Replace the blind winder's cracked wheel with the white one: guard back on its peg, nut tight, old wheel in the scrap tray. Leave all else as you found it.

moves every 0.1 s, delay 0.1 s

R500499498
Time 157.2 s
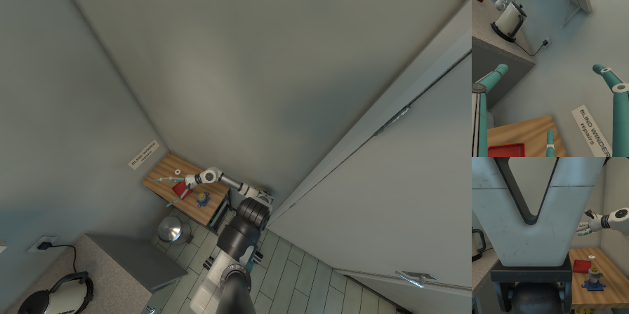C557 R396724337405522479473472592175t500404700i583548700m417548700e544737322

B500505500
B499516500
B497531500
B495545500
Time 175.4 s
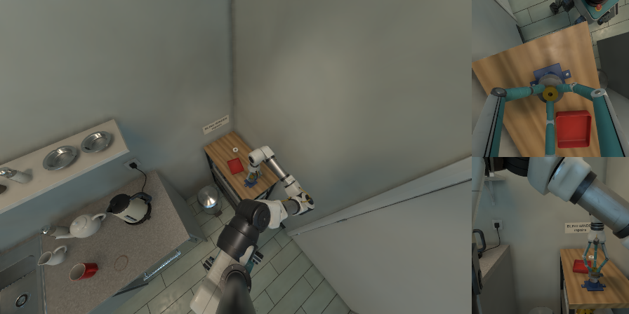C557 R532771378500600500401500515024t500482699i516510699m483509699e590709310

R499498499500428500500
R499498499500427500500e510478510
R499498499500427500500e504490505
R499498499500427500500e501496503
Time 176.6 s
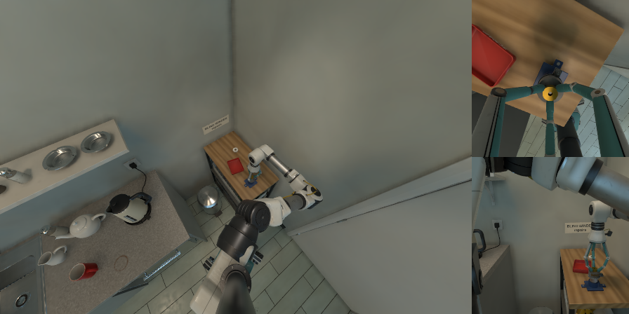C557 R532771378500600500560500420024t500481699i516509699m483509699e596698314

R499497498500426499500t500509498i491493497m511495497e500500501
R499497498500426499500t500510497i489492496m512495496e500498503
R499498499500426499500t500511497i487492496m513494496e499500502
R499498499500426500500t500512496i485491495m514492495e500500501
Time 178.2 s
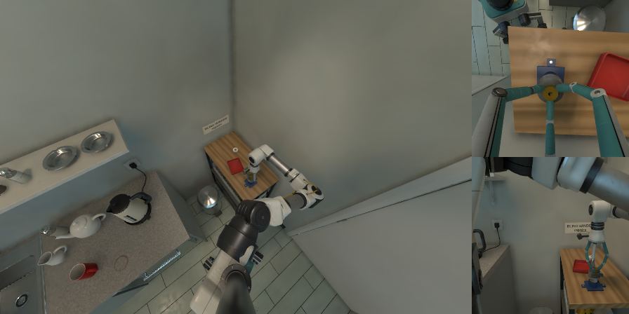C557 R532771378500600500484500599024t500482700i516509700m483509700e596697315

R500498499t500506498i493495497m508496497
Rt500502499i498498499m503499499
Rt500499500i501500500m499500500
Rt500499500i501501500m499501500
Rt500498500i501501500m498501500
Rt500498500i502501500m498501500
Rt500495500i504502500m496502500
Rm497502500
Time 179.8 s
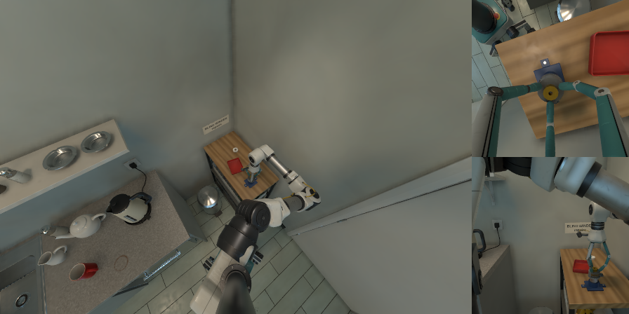C557 R532771378500600500529500596038t500475700i522513700m478512700e594701313

R499499499500574500500e486524492
R499499499500574500500e494510498
R499499499500574500500e499501502
R499499499500574500500e499500501
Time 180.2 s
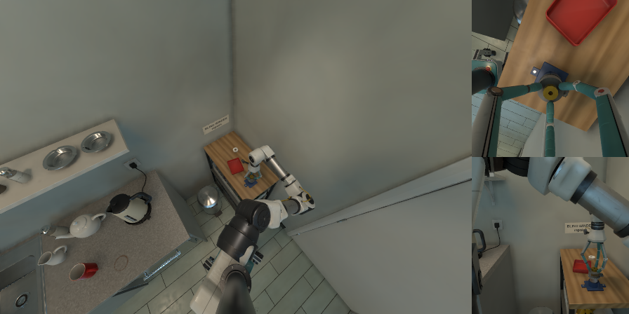C557 R532770378499600500589500545038t500475700i522513700m478512700e590710310

R499499499500574500500e499500501
R499499499500575500500e500499502
R499499499500575500500e501498502
R499499499500575500500e498503501
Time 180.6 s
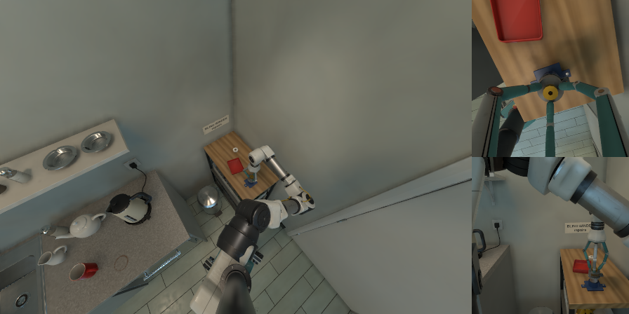C557 R532771378500600500594501467038t500475700i522513700m478512700e590710310

R499499499500574500500e498503500
R499499499500574500500e498502501
R499499499500574500500e498501501
R499499499500575500500e498501501
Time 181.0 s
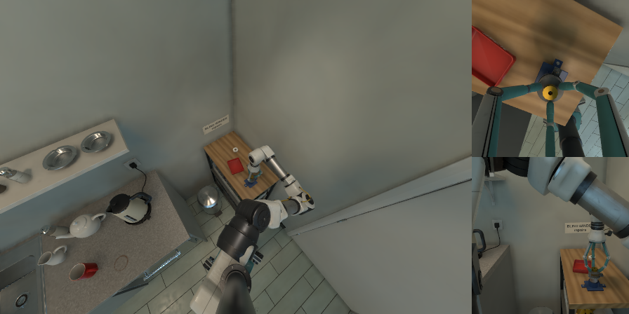C557 R532770378500600500541501409038t500475700i522513700m478512700e590710310

R499499499500575500500e500499502
R499499499500575500500e501498502
R500499499500574500500e500500502
R500499499500574500500e499501501
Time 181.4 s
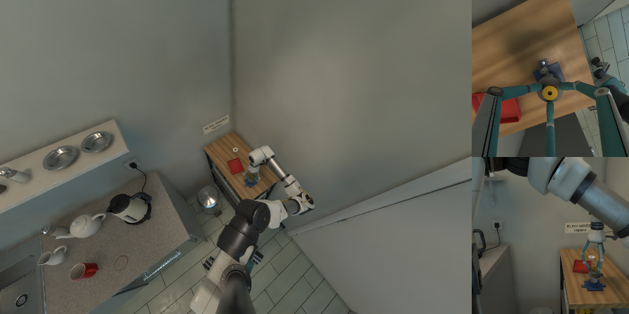C557 R532771378500600501462500408038t500475700i522513700m478512700e590710310

R500499499500574500500e500499502
R499499500500575500500e500498502
R499499500500575500500e500499502
R499499499500575500500e499501501
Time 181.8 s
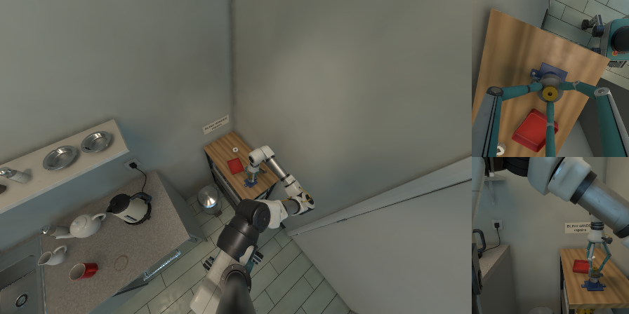C557 R532771378500600501407500464038t500475700i522513700m478512700e590710310

R499499499500571501500
R499499499500552501500
hold
hold
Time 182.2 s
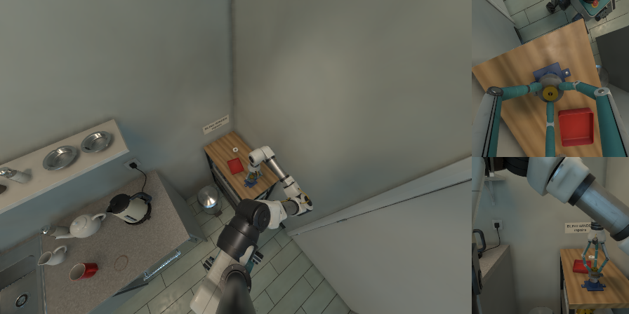C557 R532771378499600501405499532038t500475700i522513700m478512700e588713309

hold
hold
hold
Rt500504500i497498500m503498500
Rt500506500i495497500m505497500
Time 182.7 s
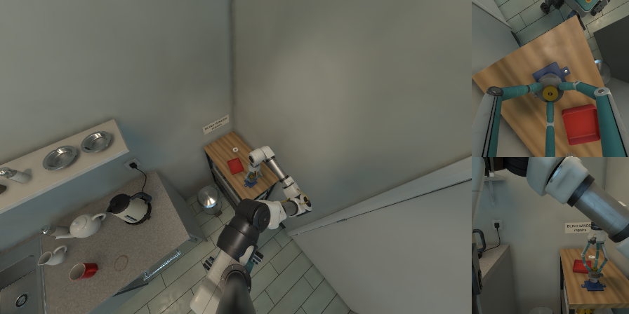C557 R532771378499600501407499538037t500475700i522513700m478512700e587714308

Rt500506500i495497500m505497500
Rt500506500i495497500m505497500
Rt500501500i495497500m505497500
Rt500503499i497498499m503498499
Rt500507497i492495496m508495496
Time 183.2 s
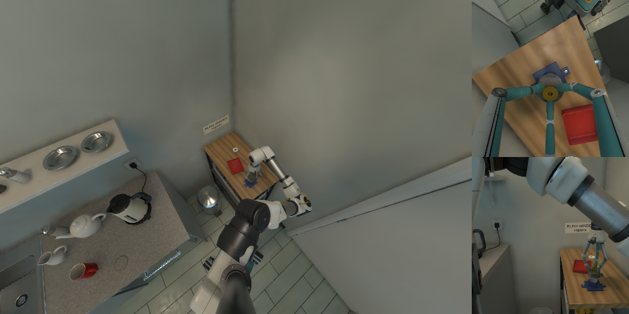C557 R532771378499600501407499538026t500480700i517509701m483510701e587714308

Rt500512496i487493494m513493494
R499499499500497499500t500513496i485492494m515492494
R499498499500478499500
R499498499500456499500
R499498499500439500500i486491495
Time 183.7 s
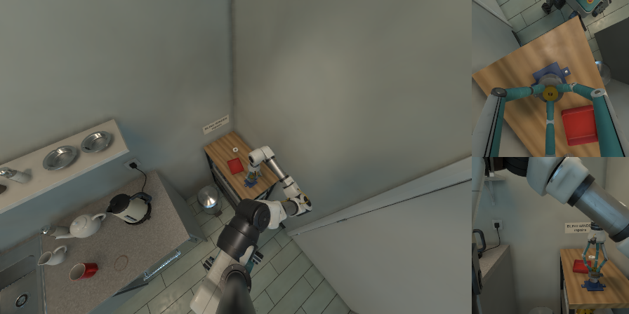C557 R532771378500600500406500533024t500482699i515510699m483509699e588713309

R499498499500431500500
R499498499500428500500
R499498499500426500500e513471513
R499498499500426500500e507483508
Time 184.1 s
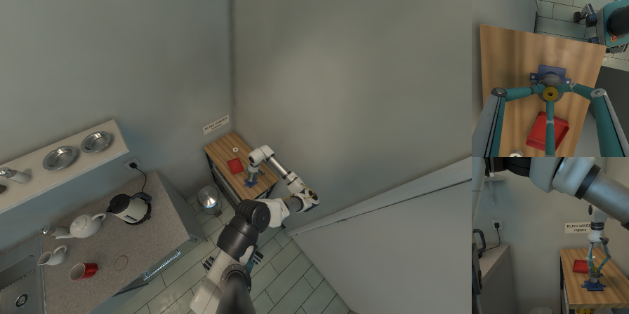C557 R532771378500600501406500465024t500482699i515510699m483509699e594702313

R499498499500426500500e502494503
R499498499500426500500e500500501
R499498499500426500500e501498502
R499498498500426500500i487490495m515493495e500500501
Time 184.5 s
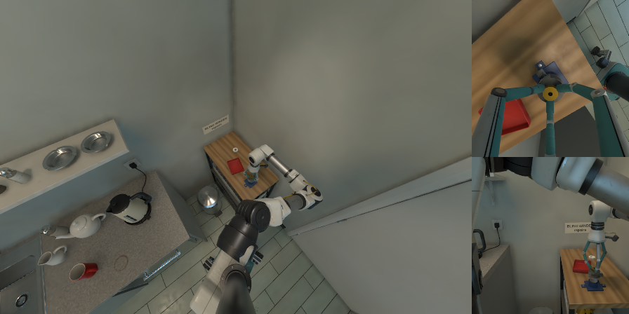C557 R532771378500600500460500408024t500482699i515510699m483509699e596698314

R499498498500425500500e501497502
R499498498500425500500e500499501
R499498498501425499500e499500501
R499498498501426499500e499501500
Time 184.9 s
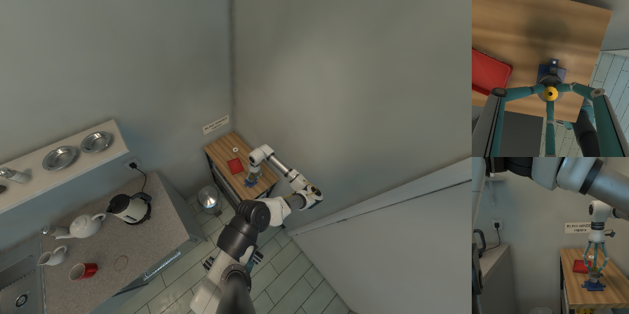C557 R532771378500600500539500408024t500482699i516509699m484509699e596698315

R499498498500426500500e499502500
R499498498500426500500e499502500
R500498499500426500500e500499502
R500498499500426500500e499501501
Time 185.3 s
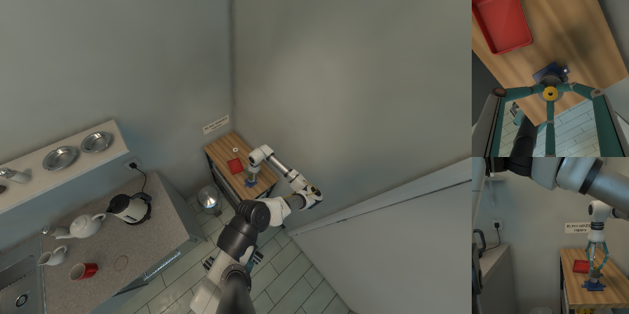C557 R532771378500600500593500465024t500482699i516509699m484509699e596698314

R500498499500426499500t500510497i488493496m512493496e500498502
R499498499500425499500t500511497i486492495m513493496e500499502
R500498499500425500500t500510497i488492496m512493496e500499501
R500498499500425500500t500509497i489493496m511494496e501497502
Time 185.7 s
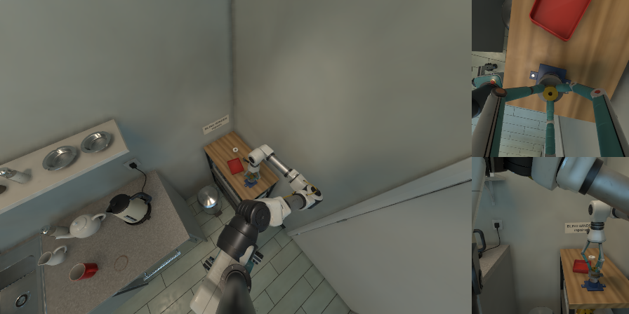C557 R532771378500600500590500543024t500482699i516509699m484509699e596698315

R500497499500426500500t500508498i490493497m510495497e500500500
R500497499500426500500e502494504
R499498499500430500500t500509497i488492496m511494496e500500502
R499498499500448500500t500508498i489493496m510495497e499502501
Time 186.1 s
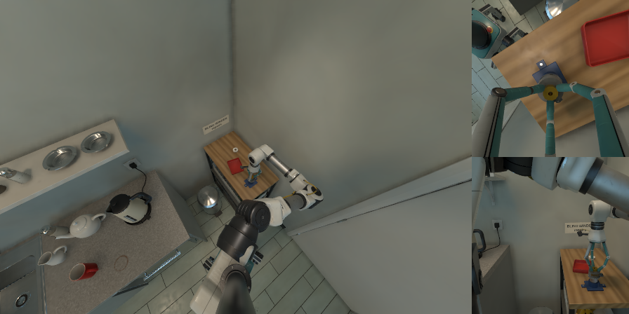C557 R532771378500600500531500595024t500482699i516509700m484509699e596697315

hold
Rm510494497
Ri490493496
hold
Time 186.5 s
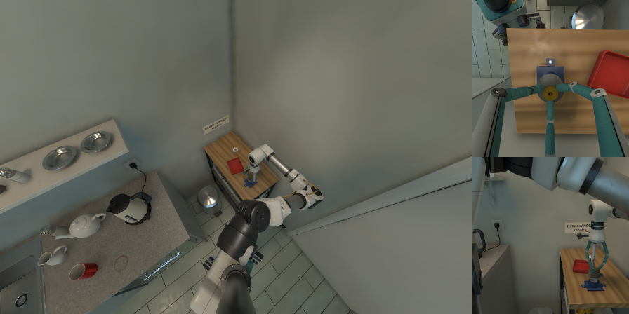C557 R532770378499600500487500599024t500482699i516509700m483509700e596698315

R500498499500499500500
hold
hold
hold
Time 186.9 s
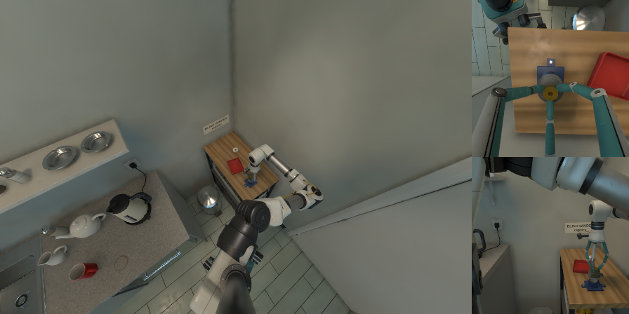C557 R532770378499600500486500599024t500482700i516509700m483509700e596698315

Rt500506498i493494497m508496497
Rt500502499i497498499m503499499
Rt500499500i501500500m499500500
Rt500499500i501501500m499501500
Rt500498500i501501500m498501500
Rt500498500i502501500m498501500
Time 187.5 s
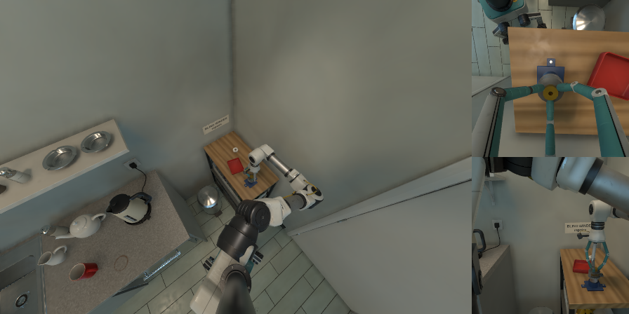C557 R532770378499600500486500599028t500480700i518511700m482510700e596697315

Rt500495500i504502500m496502500
hold
hold
hold
R499499499500504500500
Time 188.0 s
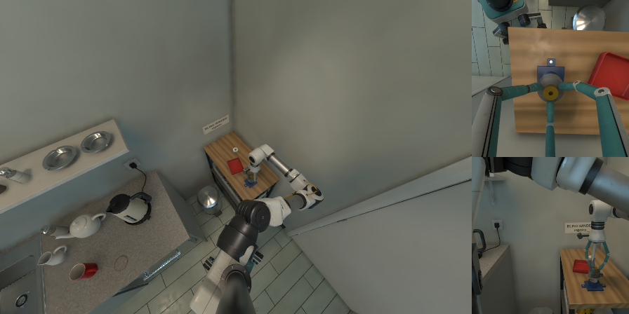C557 R532770378499600500486500599037t500475700i522513700m478512700e596697315

R499499499500521500500
R499499499500542500500e490521493
R499499499500558500500
R499499499500566500500e481535487
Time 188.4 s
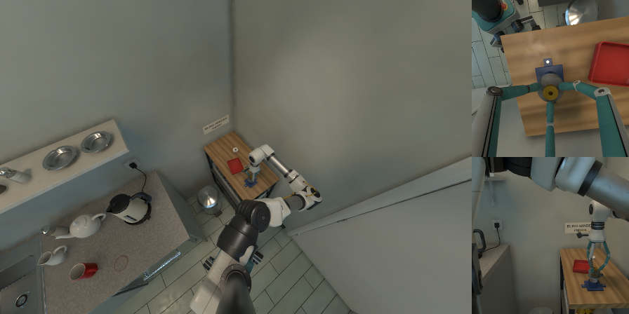C557 R532770378499600500512500599038t500475700i522513700m478512700e595700314

R499499499500569500500e484527491
R499499499500570500500e486522493
R499499499500571499500e493510498
R499499499500571500500e497503501
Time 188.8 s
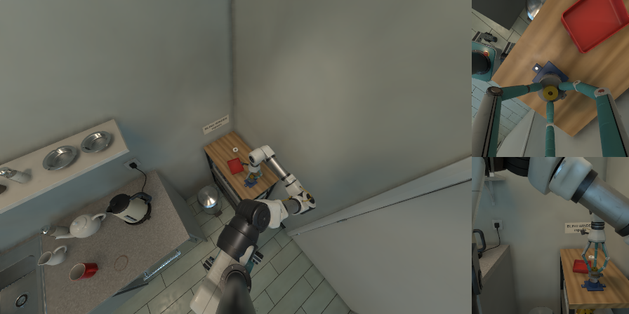C557 R532770378499600500576500565038t500475700i522513700m478512700e591709310

R499499499500571500500e499500502
R499499499500570500500e500500502
R499499499500570500500e499500501
R499499499500570500500e499501501
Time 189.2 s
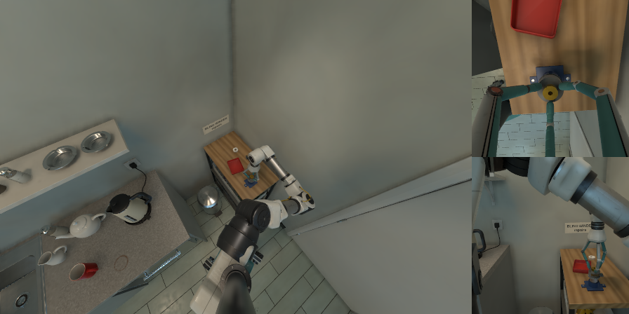C557 R532770378500600500600500494038t500475700i522513700m478512700e590710310

R499499499500571500500e499501501
R499499499500571500500e501498502
R499499499500571500500e499501501
R499499499500570500500e498502501
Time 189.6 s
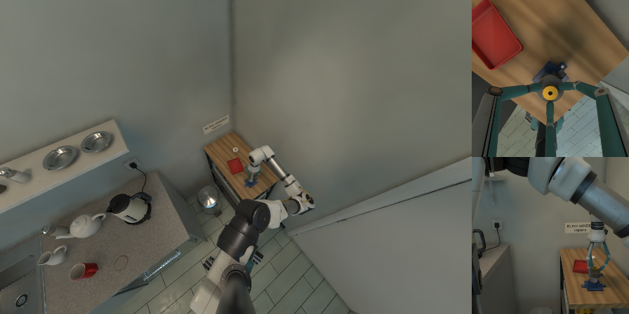C557 R532770378500600500567501426038t500475700i522513700m478512700e590710310

R499499499500570500500e499500501
R499499499500570500500e501498502
R499499499500571500500e499501501
R500500499500571500500e499501501
